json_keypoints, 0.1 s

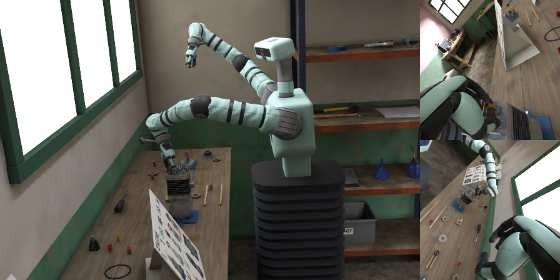R 440 -440 550, 9 -2 -100, 34 94 1, 12, tips 14 22 91, 14 57 92, 6 36 63. L 500 149 222, 0 1 -100, 61 -80 0, 0, tips 13 -32 89, 15 -51 91, 5 -37 55. Base. Camera 191 1995 886, 7 -96 -28, -100 -5 -7
{"right": {"points": [429.1, -437.5, 669.9, 434.3, -455.3, 550.3, 445.0, -425.5, 550.5], "thumb": [14.4, 22.3, 90.8], "index": [14.3, 56.7, 91.8], "middle": [5.6, 36.3, 62.6]}, "left": {"points": [499.9, 148.8, 341.6, 506.2, 141.5, 221.6, 494.1, 157.4, 221.6], "thumb": [13.0, -31.9, 89.0], "index": [15.0, -50.7, 91.4], "middle": [5.3, -36.9, 55.1]}, "base": [0.0, 0.0, 0.000]}

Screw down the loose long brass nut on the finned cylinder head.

{"right": {"points": [429.8, -436.1, 670.1, 435.0, -454.0, 550.5, 445.7, -424.2, 550.7], "thumb": [14.7, 21.5, 90.4], "middle": [5.7, 36.3, 61.8]}, "left": {"points": [500.0, 151.6, 342.4, 502.2, 142.3, 222.3, 498.6, 162.0, 222.4], "thumb": [15.5, -40.5, 84.5], "index": [17.0, -40.7, 85.9], "middle": [5.3, -36.9, 54.1]}, "base": [0.0, 0.1, 0.000]}
